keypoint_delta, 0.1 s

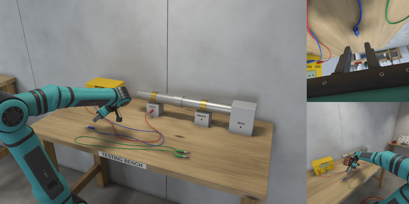R -315 684 1271, -66 69 29, -40 0 -92, 30. Camera 761, -1 42 91, 100 1 0

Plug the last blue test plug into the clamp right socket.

R495506503501500499501500499
